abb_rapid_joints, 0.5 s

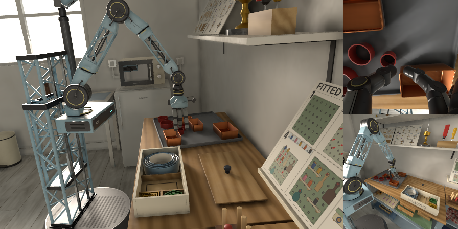R joints -16 28 -4 119 2 33 90, 607 122 86, -1 -2 -100, 19 -98 1, 13, tips 0 -21 176, 30 124 158, 0 16 178, -30 121 160. Torso joints 428. Camera 789 -1322 604, -15 94 -30, 99 14 -6
MoveAbsJ [-16.1,28.5,-3.9,118.7,2.1,33.5,90.1], vmax, fine, tool0;
g_MoveTo 13.2;
Set_thumb [0.0,-20.7,175.5];
Set_index [30.3,123.7,157.9];
Set_middle [0.0,15.7,178.0];
Set_ring [-30.3,121.4,160.0];
Set_torso [428.2];

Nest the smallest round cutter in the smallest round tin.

MoveAbsJ [-17.3,29.2,-4.1,118.3,2.8,32.7,90.8], vmax, fine, tool0;
g_MoveTo 11.9;
Set_thumb [0.0,-19.0,176.3];
Set_index [30.3,124.7,157.0];
Set_middle [0.0,16.1,178.6];
Set_ring [-30.3,124.6,156.4];
